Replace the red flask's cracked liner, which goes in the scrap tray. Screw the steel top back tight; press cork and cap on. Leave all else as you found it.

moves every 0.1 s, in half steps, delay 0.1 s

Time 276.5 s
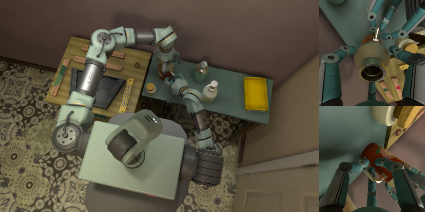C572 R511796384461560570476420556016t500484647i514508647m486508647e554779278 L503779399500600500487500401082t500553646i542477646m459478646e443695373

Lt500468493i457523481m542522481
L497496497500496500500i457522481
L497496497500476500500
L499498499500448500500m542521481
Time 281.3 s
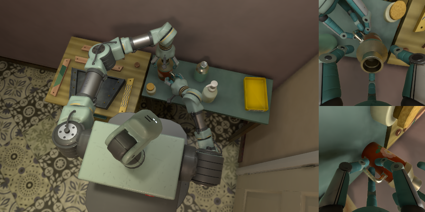C572 R511796384461560570476420556016t500484647i514508647m487507646e554779278 L503772399500600500410500456094t500555646i548472646m452472646e438714371

Rm500501501 L497486497500552500500
L497494497500588500500
L499496499500616500500
L499496499500632500500
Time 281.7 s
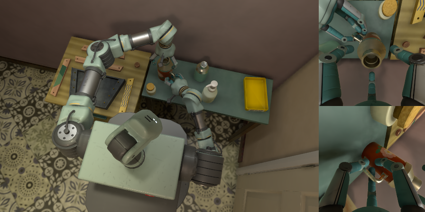C572 R511796384461560570476420556016t500484647i514508647m486508647e554779278 L503770399500600500402500478094t500555646i548472646m452472646e438711372

L500496497500638500500
L500496497500640500500
L500498497500642500500
L499496499501642499500
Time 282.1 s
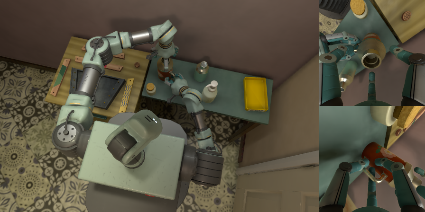C572 R511796384461560570476420556016t500484647i514508647m486508647e554779278 L503770399500600500415500552094t500555646i548472646m452472646e438705373

L499498499501642499500
L499496499501642499500
L497498497500642500500
L499496499501642501500
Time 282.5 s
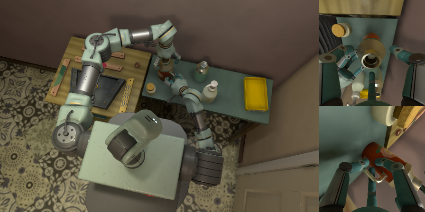C572 R511796384461560570476420556016t500484647i514508647m486508647e554779278 L503770399500600500479500598094t500555646i548472646m452472646e438701373

L499498499501642501500
L499496499500642500500e504486499
L497498497500642500500
L499496499500642500500
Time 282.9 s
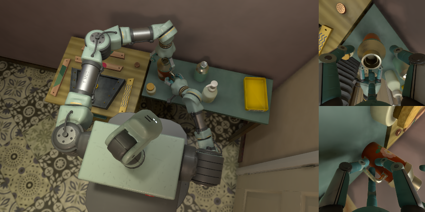C572 R511796384461560570476420556016t500484647i514508647m487508647e554779278 L503770399500600500557500582094t500555646i548472646m452472646e439697373

L499498499501642499500
L500496497500642500500
L497498497500640500500
L499496499500642500500
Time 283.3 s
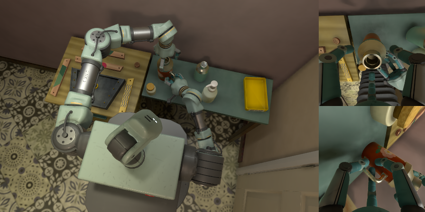C572 R511796384461560570476420556016t500484647i514508647m487508647e554778278 L503770399500600500599500516094t500555646i548472646m452472646e439694373

L499496499500642500500
L500498497500642500500
L499498496500642500500
L499498499501642499500
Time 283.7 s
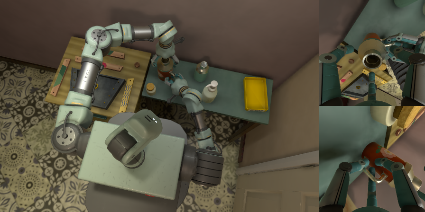C572 R511796384461560570476420556016t500484647i514508647m486508647e554778278 L503770399500600500580500439094t500555646i548472646m452472646e440691373

L499496499501638499500
L499498499500622500500
L497496497500598500500
L499496499500562500500
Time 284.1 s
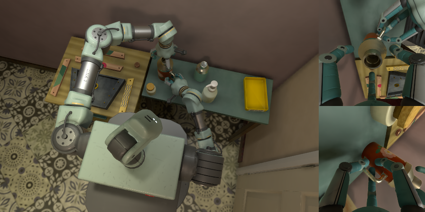C572 R511796384461560570476420556016t500484647i514508647m487508647e554778278 L503770399500600500514500401094t500555646i548472646m452472646e441688373

hold
hold
hold
hold
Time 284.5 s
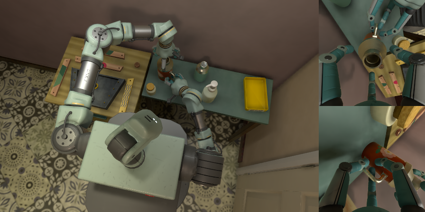C572 R511796384461560570476420556016t500484647i514508647m487508647e554778278 L503770399500600500487500401094t500555646i548472646m452472646e441688373

Lt500495501i496503501m505503501
Lt500488501i489507501m511506501
Lt500488500m511506500
Lt500489500i490506500m510506500
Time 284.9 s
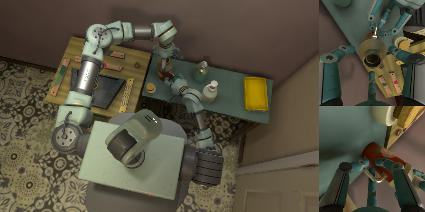C572 R511796384461560570476420556016t500484647i514508647m487508647e554778278 L503769399500600500487500401085t500550647i544475647m456475647e441688373

Lt500488500i489506500m511506500
Lt500488500i489506500m510506500
Lt500488500i489506500m511506500
Lt500489500i489506500m511506500
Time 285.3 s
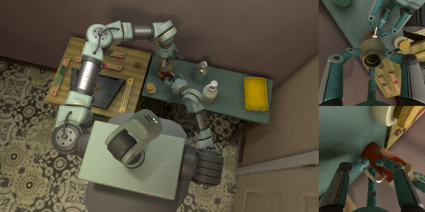C572 R511796384461560570476420556016t500484647i514508647m487508647e554778278 L503770399500600500487500401054t500534647i531483647m469482647e441688373

Lt500493497i491505496m509505496
Lt500483492i478513488m521512489
L499498499500496500500t500472484i466520476m533519477
L499496499500476500500t500470483i464521474m535520475
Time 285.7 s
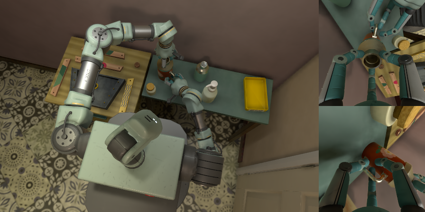C572 R511796384461560570476420556016t500484647i514508647m486508647e554778278 L503770399500600500487500401041t500528646i525486646m476486646e441688373

L499496496500448500500t500471484
L499494496500414500500
L497494497500386500500t500472485m533522477e496518501
L499494499500368500500i463520475
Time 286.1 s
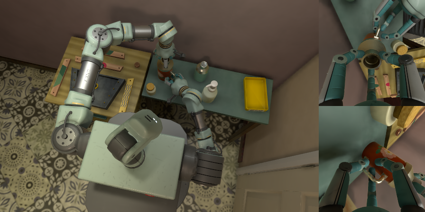C572 R511796385461560570476420556017t500484647i514508647m486508647e554778278 L503770399500600500511500401039t500527645i525487646m477485645e441688373

Rm501499499 L499496499500360500500
L499496499500358500500
L499496499500358500500
Rm501499499 L499496499500358500500
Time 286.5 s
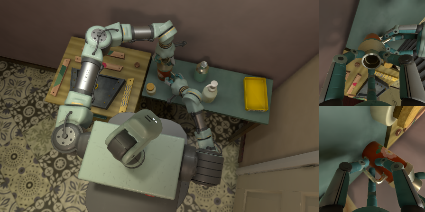C572 R511796385461560570476420556017t500484647i514508647m486509647e554779278 L503770399500600499576500435039t500527645i524487646m477485645e440691373

L499496499500358500500
L499496499500358500500
L499496499501356499500
L499496499501356499500
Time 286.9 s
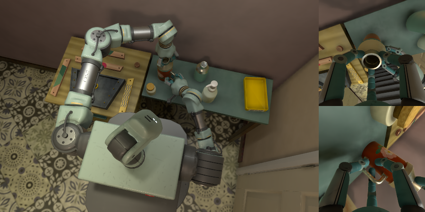C572 R511796385461560570476420556017t500484647i514508647m485509647e554779278 L503770399500600499599500510039t500527645i524487646m477485645e439693373

Rm502498499 L499496499500356500500i463519475m532523477e496526498
L499496499500358500500
L499496499500358500500
L499494499500358500500
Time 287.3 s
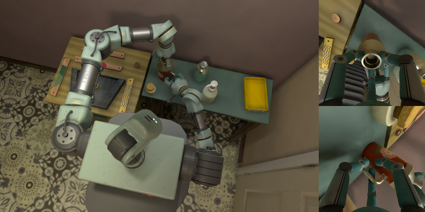C572 R511796385461560570476420556017t500484647i514508647m485508646e554779278 L503770399500600499560500580039t500527645i524486646m477486645e438697373

L499496499500358500500
L499494499500358500500
L500494497500358500500
Rm503499500 L500494497500358500500
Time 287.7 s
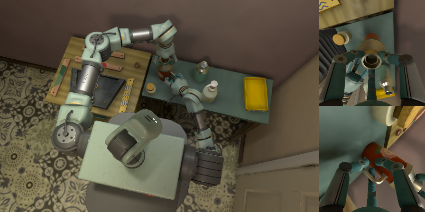C572 R511796385461560570476420556017t500484647i514508647m486508646e554779278 L503769399500600499484501599039t500527645i524486646m477486645e438700373

L500494497500358500500e504530496
L499496499500356500500
Rm502499499 L499496499500356500500
L499496499501358501500
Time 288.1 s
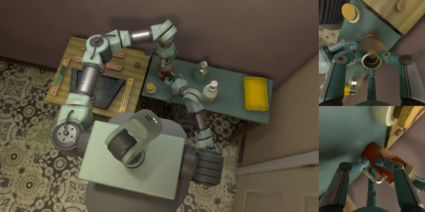C572 R511796385461560570476420556016t500484647i514508647m486508647e554779278 L503769399500600499418501557039t500527645i524486646m477486645e438705373

L499494499501362501500
L499496496500378500500
L499496499500402500500
Rm499501500 L499494499500438500500i465521475
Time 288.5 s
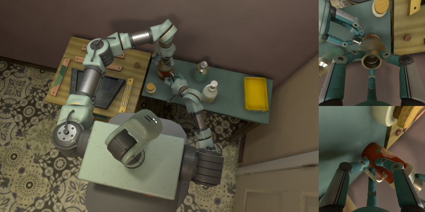C572 R511796384461560570476420556015t500484647i514508647m488507646e554778278 L503769399500600500402500482039t500527645i524486646m476486645e438709372

L497492497500468500500
L499486496
L499484496
L500484497
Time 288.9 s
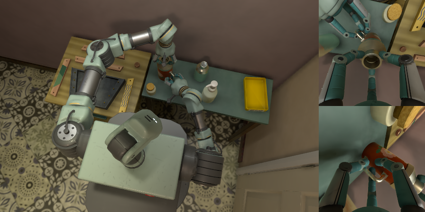C572 R511796384461560570476420556016t500484647i514508647m487508646e554778278 L503768399500600500410500456039t500527645i524486646m476486645e438710372

L499490499
hold
hold
R503496492t500496500i503502500m496502501 L499482499
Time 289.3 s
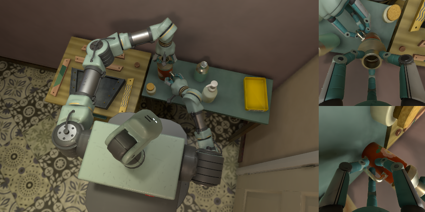C572 R511796384461560570476420556016t500484647i514508647m487508646e554778278 L503767399500600500410500456039t500527645i524486646m476486645e438709372

R508494485t500488500i510506500m489506501 L499466499
R514486474t500483499i514508499m485508500 L496446498
R518474467t500487500 L489432500
R521456458499500499500i507504500 L460430504500502500500
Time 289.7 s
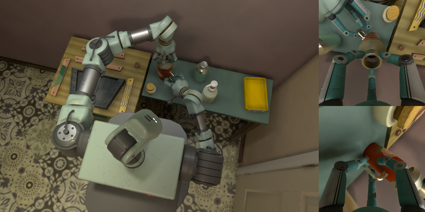C572 R512795383461560570476420556036t500473647i522513647m478513647e555779277 L503763399500600500410500456039t500527645i524486646m476486645e438706372

R521442458496498496500m497502500e526494495 L427436510500506500500
R511434473488496487500 L393452517500508500500
R499432493480492478500 L378466521500508500500e392488499
R488434514473488471500 L369482524500508500500e390498493
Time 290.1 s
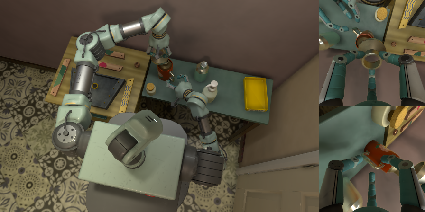C572 R516787376462563568474422557050t500467647i529516647m471516647e559778275 L494753401500600500409500458039t500527645i524486646m476486645e428700374

R484436526470486468500 L368492525500506500500e390498488
R480440535469484466500 L373506522500506500500e397502484
R479442539466484466500 L386516519500506500500
R479444542467482468500 L415524511500506500500
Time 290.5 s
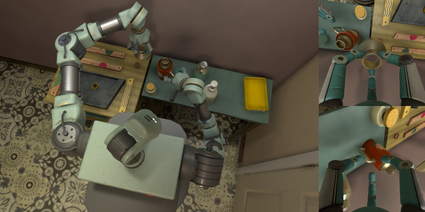C572 R513778379469578554458438566050t500466647i529516647m471517647e560771297 L472751405501600500408501462039t500527645i524486646m476486645e410699372

R477446543467482468500 L443528506499504501500
R476450544466482469500
R476452547466482472500 L489508500
R474456549464480473500e480368617 L499500499
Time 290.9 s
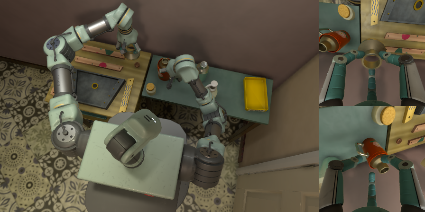C572 R509770386480592535442460571051t500466647i529516647m471517647e558756321 L460756407501600500407500464039t500527645i524486646m476486645e401701370

R473460550466480475500e471364607 Lt500472486i465522475m534521477
R473466550466482475500e457368592
R474476546467484479500e441386574
R480490535474486484500e440418550
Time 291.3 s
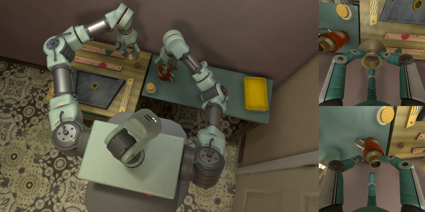C572 R505764395493599514429485569051t500466647i529516647m471517647e554734339 L460756407500600500407500464039t500527645i524486646m477486645e400701370

R488500519482490489500e452448531 L502496496
R496504507
R500502500496498498500
hold
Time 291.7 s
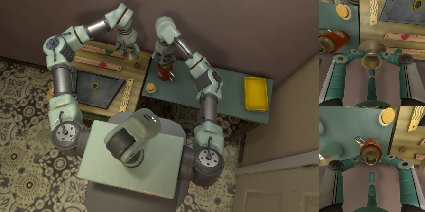C572 R503764399500600501424500566051t500466647i529516647m471517647e546723346 L460756407500600500407500464039t500527645i524487646m477486645e400701370

hold
hold
hold
hold
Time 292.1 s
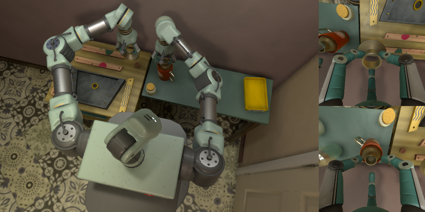C572 R503764399500600500424500565051t500466647i529516647m471517647e546722346 L460756407500600500407500464039t500527645i524487646m477486645e400701370

R504496496 L503496497
L506496497
hold
hold
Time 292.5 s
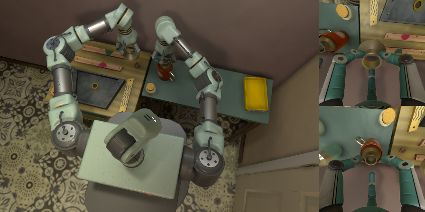C572 R503764399500600500424500565051t500466647i529516647m471517647e546722346 L460756407500600499407500464039t500527645i524487646m477486645e401701370

R502496496
hold
hold
R503504494t500499500i501501500m499501500
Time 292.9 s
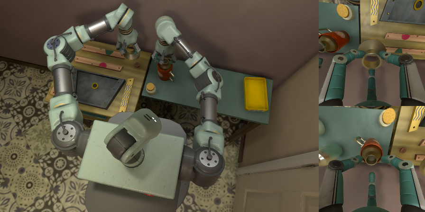C572 R503764399500600500424500565051t500466647i529516647m471517647e546722346 L460756407500600500407500464039t500527645i524487646m477486645e401701370

R504514496
R504528496
R503536497m499500500
R502536496
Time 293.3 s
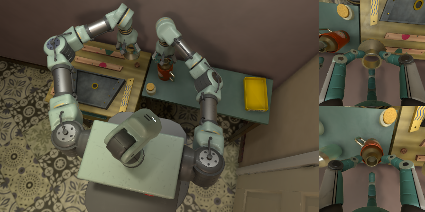C572 R503766399500600500424500565052t500466647i530517647m471517647e546724346 L460756407500600500407500464039t500527645i524487646m477486645e401701370

R502528496
R502516496
R502506496
hold
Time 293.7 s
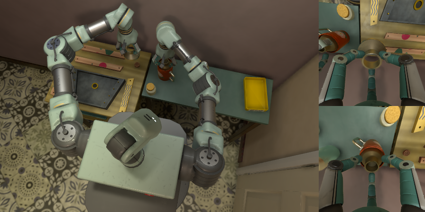C572 R503772399500600500424500565053t500466647i530517647m470517647e545728344 L460756407500600500407500464039t500527645i524487646m477486645e401701370

hold
hold
Rt500505500i496498500m504498500
Rt500513500i489494500m510494500 Li464521474m533522477
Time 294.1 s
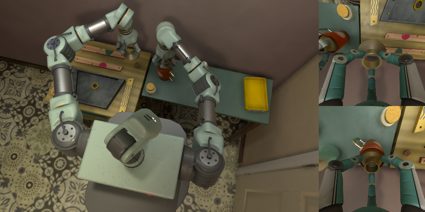C572 R503772399500600500424500565053t500466647i530517647m470517647e545728344 L460756407500600500407500464039t500527645i524487646m477486645e401701370

Rt500513500i489494500m510494500
Rt500512500i489493500m511494500
Rt500506500i495497500m505497500
Rt500507497i491494496m509495496
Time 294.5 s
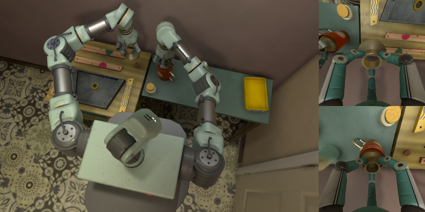C572 R503772399500600500424500565032t500478648i521512648m478512647e545728344 L460756407500600500407500464039t500527645i524486646m476486645e401701370

Rt500519490i476486485m523487486
Rt500527483i467480475m533481476
R500494497t500526484i468481476m532482477
R500480497t500528483i466479473m535480474
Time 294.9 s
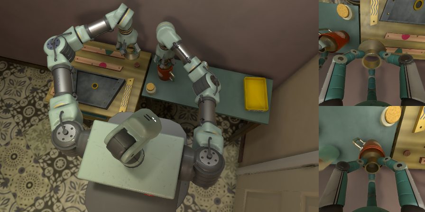C572 R503773399500600500424500565028t500479647i519512647m480512647e545728344 L460756407500600500407500464039t500527645i524486646m476486645e401701370

R502462496t500530481i464478470m537479471
R503434497
R503412497
R500394497
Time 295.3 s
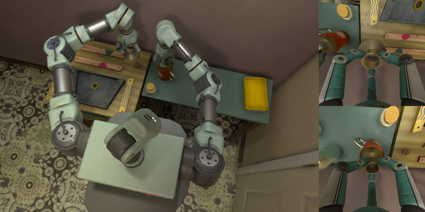C572 R503768399500600500424500565028t500480646i519512647m480511646e546725345 L460756407500600500407500464039t500527645i524486646m476486645e401701370

R502388496
R502386496
R506386495
R523386489
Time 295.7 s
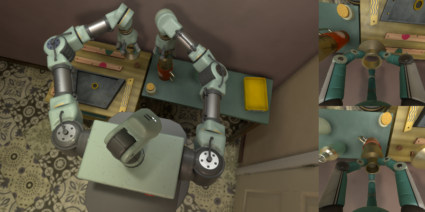C572 R503751399500600500424500565028t500480646i519512647m480511646e549711349 L460756407500600500407500464039t500527645i524486646m476486645e401701370

R547390483e548400502
R582406476e580412486
R606428470e599436474
R624452463
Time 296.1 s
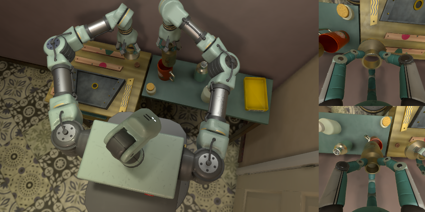C572 R509734397500600500424500565028t500480646i519512647m480511646e557695349 L460756407500600499407500464039t500527645i524486646m476486645e401701370

R630468461e609470453
R633482461i464477469m538479470
R633490461
R633496461
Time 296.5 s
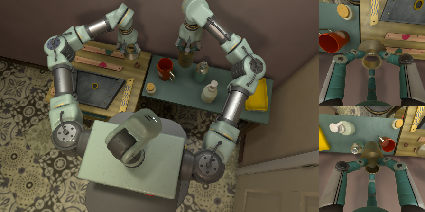C572 R530728392500600500424500565028t500480646i519512647m480511646e576689342 L461756407500600500407500464039t500527645i524486646m476486645e401701370

R633502461
R633508461
R633512461
R632516462
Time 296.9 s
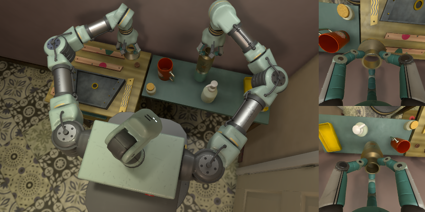C572 R552728386500600500424500565028t500480646i519512646m480511646e592689331 L461756407500600500407500464039t500527645i524486646m476486645e401701370

R632518462
R629524462
R629526462
R627530463
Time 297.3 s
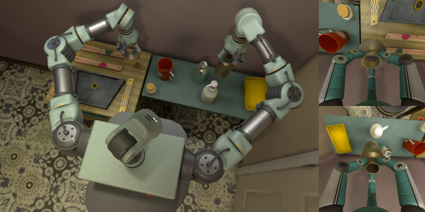C572 R574732380500600500424500565028t500480646i519512646m480511646e604693319 L461756407500600500407500464039t500527645i524486646m476486645e401701370

R627534463
R626540465
R623546465e523546451
R620552465
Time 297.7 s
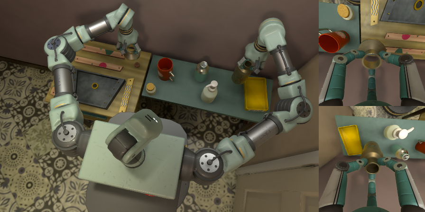C572 R596738374500600500424500565028t500480646i519512646m480511646e612698308 L461756407500600500407500464039t500527645i524486646m476486645e401701370

R614560464
R609570467
R597582469
R574594477
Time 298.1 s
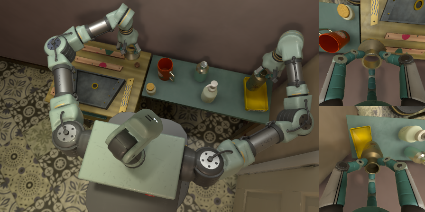C572 R616748369499600500424500565028t500480646i519512646m480511646e615705300 L461756407500600500407500464039t500527645i524486646m476486645e401701370

R550600483t500529482i464476469m538480469
R526590490
R509574495
R500552497
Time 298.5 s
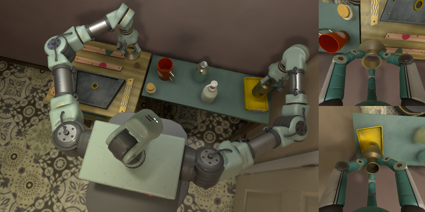C572 R626765366499600499424500565027t500480646i519511647m480512646e614714297 L461756407500600500407500464039t500527645i524486646m476486645e401701370

R496536498501500499500
R497520497i463478469m537480471
hold
Li465522474m533522477
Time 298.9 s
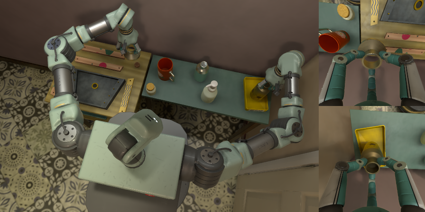C572 R627773366500600500424500565027t500479646i519511647m481512646e613718296 L461756407500600500407500464039t500527645i524486646m476486645e401701370

hold
hold
hold
R496494498
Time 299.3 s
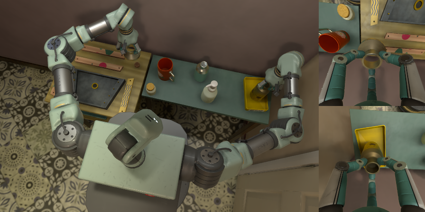C572 R627773366500600500424500565027t500480646i519511647m481512646e613718296 L461756407500600500407500464039t500527645i524487645m476486645e401701370

R494494500
hold
R494494500
hold
